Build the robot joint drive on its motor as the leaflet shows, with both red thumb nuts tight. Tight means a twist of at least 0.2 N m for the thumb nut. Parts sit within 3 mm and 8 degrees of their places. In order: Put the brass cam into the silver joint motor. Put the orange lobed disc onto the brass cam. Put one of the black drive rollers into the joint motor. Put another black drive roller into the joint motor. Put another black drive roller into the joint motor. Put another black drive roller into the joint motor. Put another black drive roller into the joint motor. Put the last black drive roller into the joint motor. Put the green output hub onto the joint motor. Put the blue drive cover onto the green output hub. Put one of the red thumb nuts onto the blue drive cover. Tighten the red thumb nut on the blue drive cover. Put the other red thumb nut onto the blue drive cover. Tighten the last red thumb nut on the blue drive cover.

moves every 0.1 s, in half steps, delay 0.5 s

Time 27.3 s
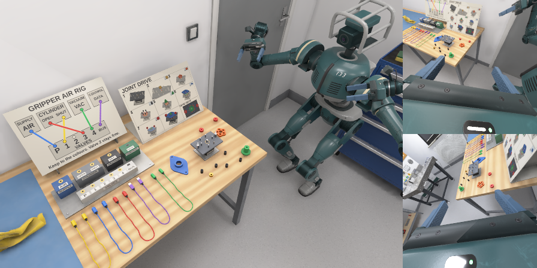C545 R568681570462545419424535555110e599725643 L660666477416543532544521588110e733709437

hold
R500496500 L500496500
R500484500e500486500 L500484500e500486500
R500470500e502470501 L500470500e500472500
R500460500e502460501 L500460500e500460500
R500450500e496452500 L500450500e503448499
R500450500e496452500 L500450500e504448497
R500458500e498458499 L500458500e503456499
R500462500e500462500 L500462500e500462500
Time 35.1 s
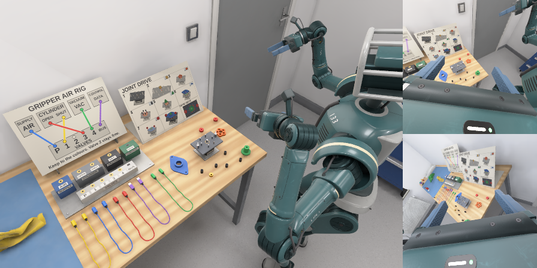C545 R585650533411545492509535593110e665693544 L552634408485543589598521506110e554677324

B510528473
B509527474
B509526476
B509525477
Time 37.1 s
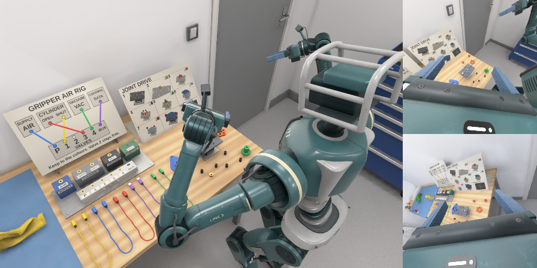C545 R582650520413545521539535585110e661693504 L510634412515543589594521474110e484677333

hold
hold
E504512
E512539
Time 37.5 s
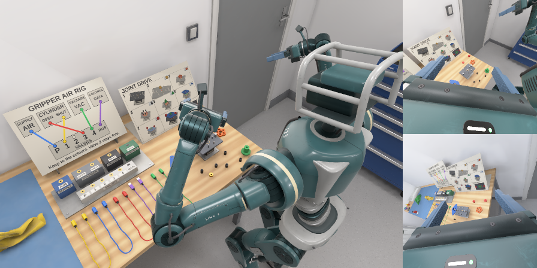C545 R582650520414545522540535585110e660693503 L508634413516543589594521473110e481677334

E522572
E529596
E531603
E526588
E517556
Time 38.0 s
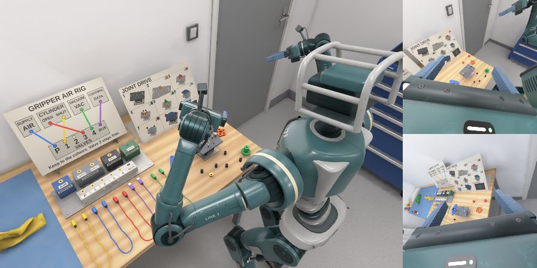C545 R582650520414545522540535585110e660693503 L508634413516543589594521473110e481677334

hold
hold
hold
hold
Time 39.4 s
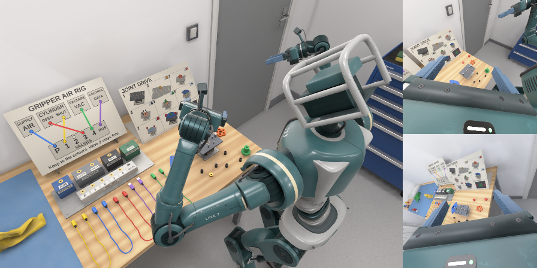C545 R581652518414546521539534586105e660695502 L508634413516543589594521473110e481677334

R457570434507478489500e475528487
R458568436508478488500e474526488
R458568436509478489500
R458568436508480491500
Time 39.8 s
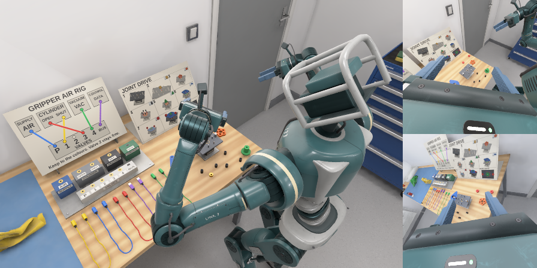C545 R570667504416553509526527593064e657701500 L508634413516543589594521473110e481677334

R458568436508480491500
R459568437511480491500
R459568437511480491500
R458568436509480492500
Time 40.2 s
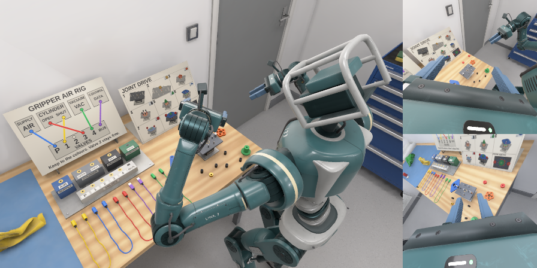C545 R560683490420561498513520597034e651707497 L508634413516543589594521473110e481677334

R457568437509480492500
R458568439511480491500
R461566439511480491500
R462562443510482494500
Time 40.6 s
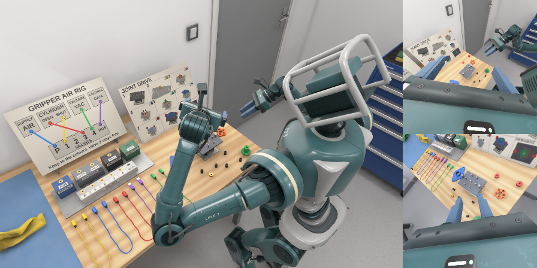C545 R550698476426567491499512599034e644713493 L508634413516543589594521473110e481677334

R468550454509486495500
R480534467506490498500
R491518484
hold
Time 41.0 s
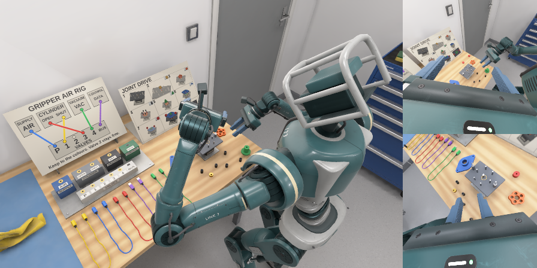C545 R540713462433573485484506599034e635717489 L508634413516543589594521473110e481677334

R500500500
hold
R497500497
R487510485502496496500
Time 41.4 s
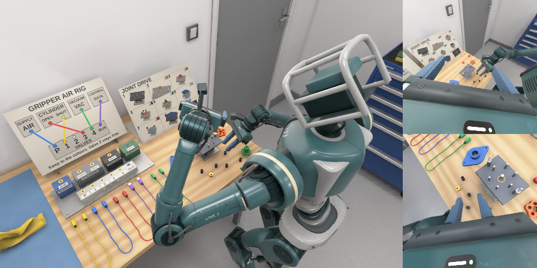C545 R533724453438576483474500597034e628720485 L508634413516543589594521473110e481677334

R474522470502492493500
R460538453503488492500
R451550442505486490500
R449558441505486490500
R454562447503488492500
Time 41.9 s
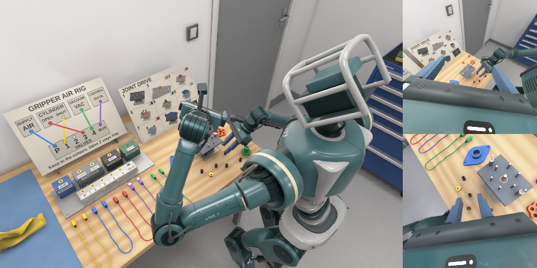C545 R532725451438576483473500596034e628720484 L508634413516543589594521473110e481677334

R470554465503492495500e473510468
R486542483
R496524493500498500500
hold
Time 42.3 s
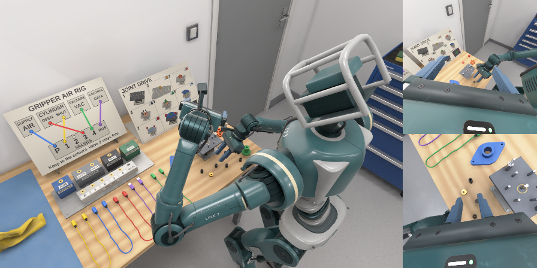C545 R524733442445581479465500594034e617721480 L508634413516543589594521473110e481677334

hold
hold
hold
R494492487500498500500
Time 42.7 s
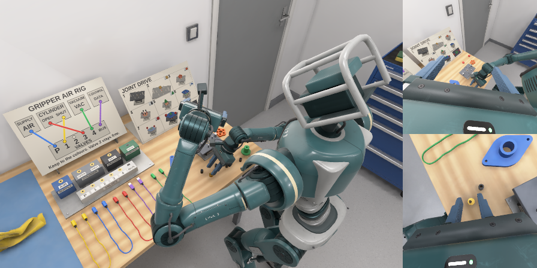C545 R516745434450584478459500591034e610722473 L508634413516543589594521473110e481677334

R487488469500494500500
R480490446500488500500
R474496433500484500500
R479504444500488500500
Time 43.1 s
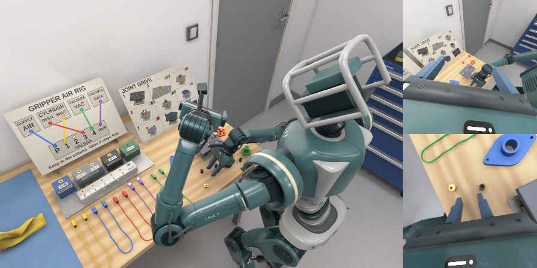C545 R516746434450584477458500591034e610723473 L508634413516543589594521473110e481677334

R487512466500492500500
R494510484500496500500
hold
hold
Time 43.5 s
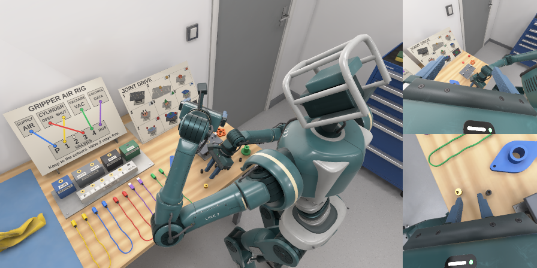C545 R514744429451584476455500590034e605722470 L508634413516543589594521473110e481677334

hold
R500514500
R502526499
R502530499
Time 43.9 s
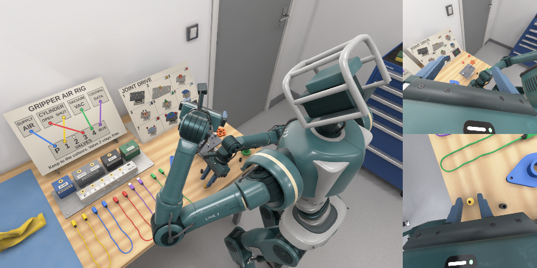C545 R510746419453584472448500585034e600721466 L508634413516543589594521473110e481677334

R500524500
R500514500
hold
hold
R500500500500500500466
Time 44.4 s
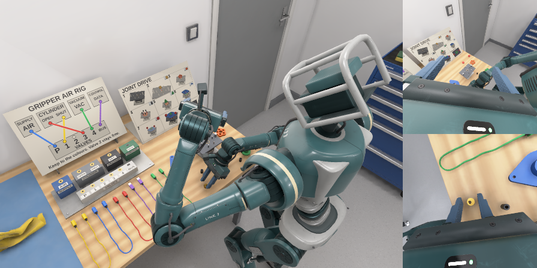C545 R510748418453584472448500585034e601722466 L508634413516543589594521473110e481677334

hold
hold
hold
hold
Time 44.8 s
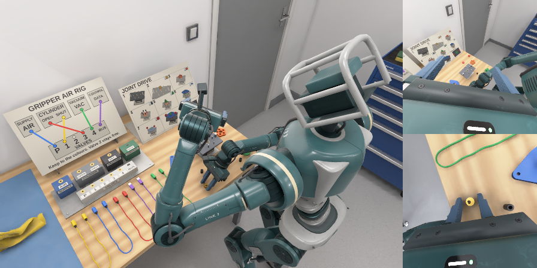C545 R510752418453584472448500585034e602722465 L508634413516543589594521473110e481677334

hold
hold
hold
R500482506500506500500
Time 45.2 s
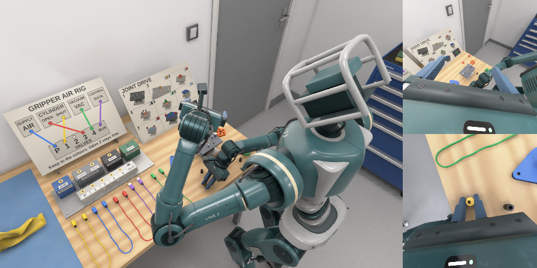C545 R510752418453584472448500585019e602722465 L508634413516543589594521473110e481677334

R499466514500512500500
R499466527500522500500
R497472537500532500500e506506498
R497476542500536500500
R497476542500536500500
R498476544502538499500e496488517
R500478543502538499500e489474533
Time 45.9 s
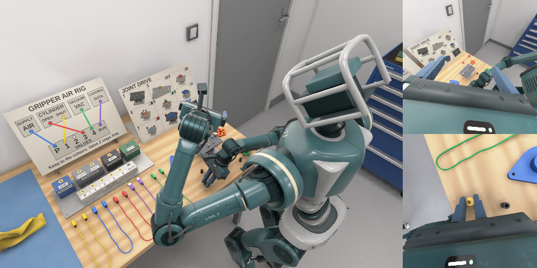C545 R510748419452584474452500588018e602722466 L508634413516543589594521473110e481677334

R500478543500536500500e489466539
R501478544500536500500e487464540
R501478544500536500500e484460537
R501478544502536499500e482458534
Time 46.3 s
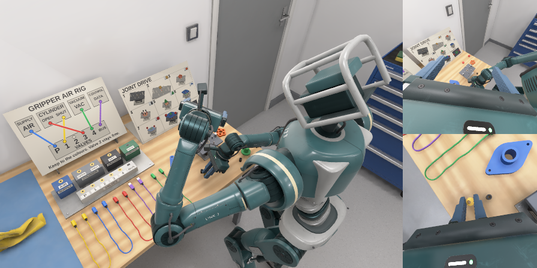C545 R510742428447584486476500597018e603723466 L508634413516543589594521473110e481677334

R500478543502536499500e480456533
R501478544500538500500e481454530
R501478544500538500500e482452528
R502480543500536500500e482450526
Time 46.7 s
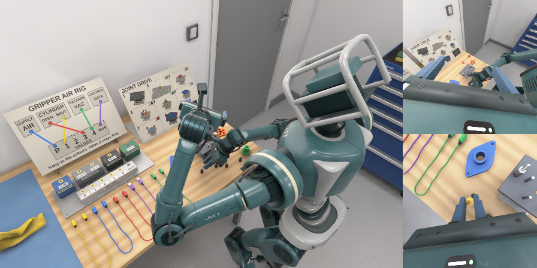C545 R510738437445584500501500600018e600716474 L508634413516543589594521473110e481677334

R502480543500536500500e483448523
R502480543500536500500e483448520
R504486544500538497500e483450517
R502492543500538497500e483448514
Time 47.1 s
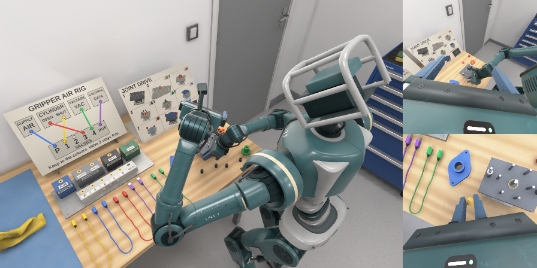C545 R510733446448584516528500596018e597707481 L508634413516543589594521473110e481677334

R502496543500536500500e487458509
R504498541501536502500e491470505
R507498542500536500500e490470503
R504496541500536500500e489470502
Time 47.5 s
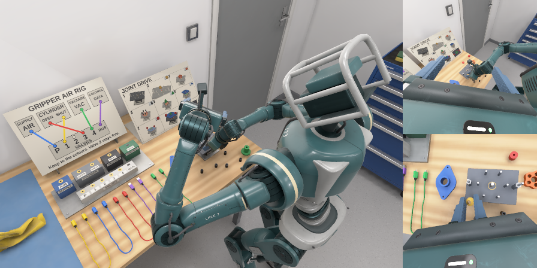C545 R511728457455584531557500582018e593695486 L508634413516543589594521473110e481677334

R504500536500532500500e489474499
R503504529500526500500e492486497
R502510517500516500500
R501516504
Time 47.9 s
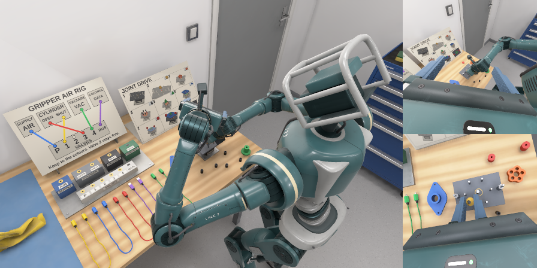C545 R512727466466584542578500563018e590686489 L508634413516543589594521473110e481677334

hold
R499504498
hold
hold
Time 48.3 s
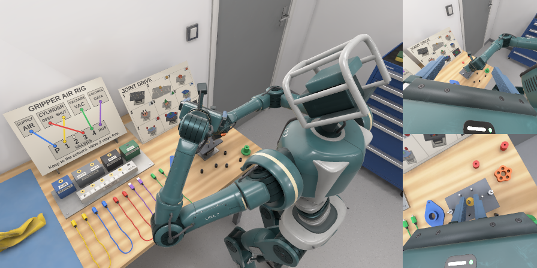C545 R513727474477584549591500542018e588681489 L508634413516543589594521473110e481677334

hold
R500504494
R501508492500498500500
R500506494
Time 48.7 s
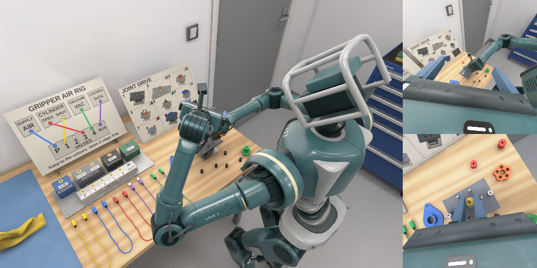C545 R513729474478584550592500540018e588682488 L508634413516543589594521473110e481677334

hold
hold
R500508500
R497514500
R497512500
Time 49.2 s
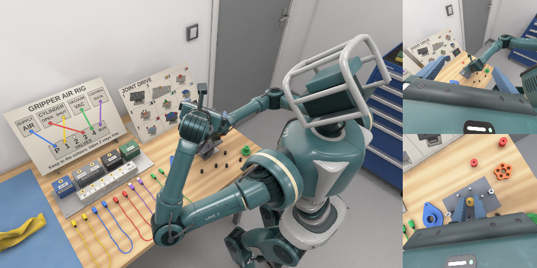C545 R513730473478584550592500540018e588683488 L508634413516543589594521473110e481677334

R500504500
hold
hold
R500508500
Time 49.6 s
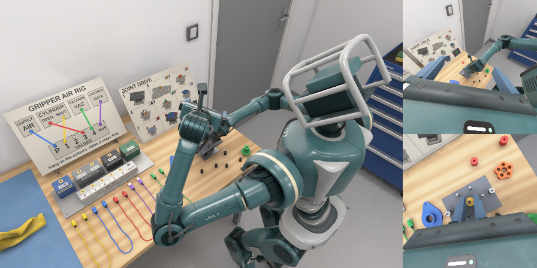C545 R513731473478584549591500541018e588683488 L508634413516543589594521473110e481677334

R500516500
R500518500
R500512500
hold
hold
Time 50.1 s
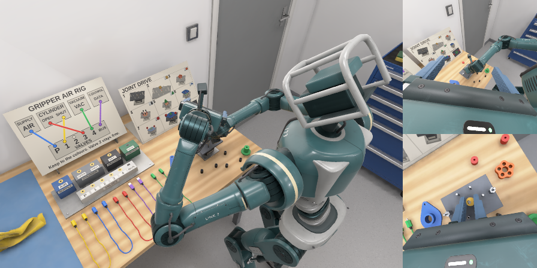C545 R513732473478584550591500541018e588684487 L508634413516543589594521473110e481677334

hold
R500504500500500500510
R500504500500500500506
hold
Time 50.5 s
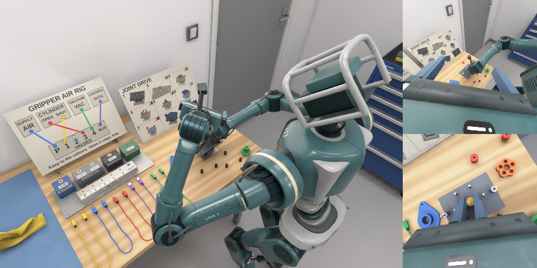C545 R513735473478584550591500541018e588685487 L508634413516543589594521473110e481677334

hold
hold
hold
R501478502
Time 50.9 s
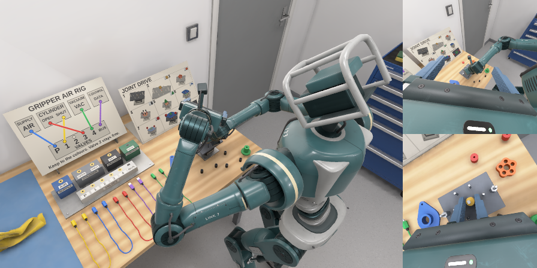C545 R513736473478584550591500541022e588685487 L508634413516543589594521473110e481677334

R500454503
R503442510497490497500
R510446518493478495540
R514464525490470495540
R515486529490466495540
R516498531492466494534
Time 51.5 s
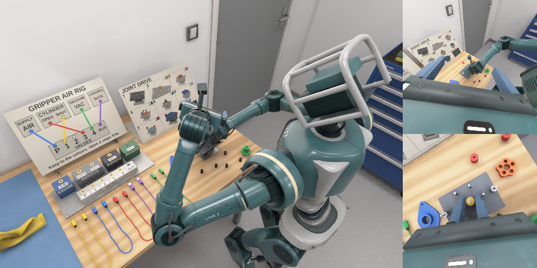C545 R513734473478584550591500541024e588685487 L508634413516543589594521473110e481677334

R518502530491466492500
R519502531491464492500
R519502531492464491500
R519502531494466490500
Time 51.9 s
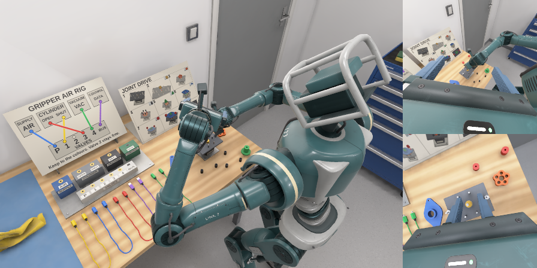C545 R515723477473586543584500554039e593679494 L508634413516543589594521473110e481677334

R519502531495466491500
R519502531495464491500
R522502531494464490500
R520504533495466488500
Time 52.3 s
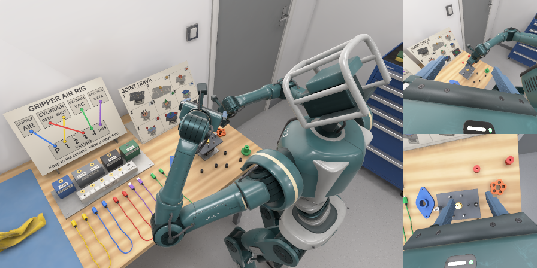C545 R518723483468590531570500572070e604678501 L508634413516543589594521473110e481677334

R520510533497466490500
R522536531497464490500
R523564533498464489500
R523578533501464489500
